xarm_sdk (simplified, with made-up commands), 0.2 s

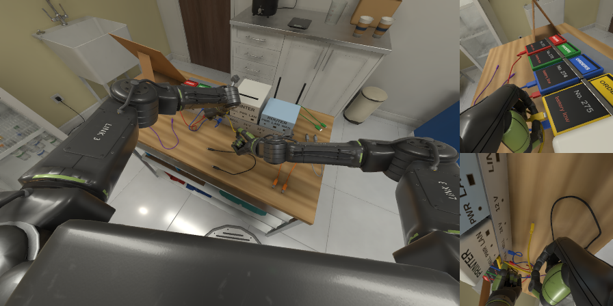R 502 36 132, 71 70 0, 0 1 -100, 0, tips 18 38 108, 19 51 109, 7 45 63, -10 43 55, -22 42 51. L 644 135 76, 32 -13 -94, -24 -97 5, 1, tips 15 -35 106, 19 -56 108, 6 -45 63, -10 -42 56, -22 -41 51. Base. Head 7 57. Camera 93 9 604, 54 7 -84, 12 -99 0
right.set_servo_cartesian([502.1, 35.7, 132.0, -89.8, 0.4, -45.4])
right.set_gripper_position(0)
right.move_thumb(18.1, 38.4, 107.7)
right.move_index(19.1, 50.5, 108.5)
right.move_middle(6.9, 45.4, 62.6)
right.move_ring(-10.4, 43.3, 55.5)
right.move_little(-22.0, 41.9, 50.7)
left.set_servo_cartesian([644.5, 135.4, 76.4, 177.1, -19.7, -13.2])
left.set_gripper_position(8)
left.move_thumb(15.2, -34.6, 106.4)
left.move_index(18.7, -55.6, 107.6)
left.move_middle(6.3, -45.3, 63.2)
left.move_ring(-9.9, -42.1, 56.4)
left.move_little(-21.6, -41.4, 51.2)
base.move(0.0, 0.0, 0.0)
head.move(7.0, 56.8)

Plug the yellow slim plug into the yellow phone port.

right.set_servo_cartesian([502.4, 35.5, 131.8, -89.8, 0.4, -45.4])
right.set_gripper_position(4)
right.move_thumb(19.1, 50.7, 100.5)
right.move_index(22.2, 39.3, 100.3)
right.move_middle(6.9, 45.5, 62.8)
right.move_ring(-9.9, 43.0, 55.5)
right.move_little(-22.3, 41.9, 51.0)
left.set_servo_cartesian([647.7, 134.2, 77.4, 177.1, -19.8, -13.2])
left.set_gripper_position(0)
left.move_thumb(20.4, -55.0, 93.1)
left.move_index(22.9, -36.6, 94.1)
left.move_middle(6.3, -44.6, 63.4)
left.move_ring(-10.1, -42.3, 56.1)
left.move_little(-21.3, -41.4, 51.2)
base.move(0.1, 0.0, 0.0)
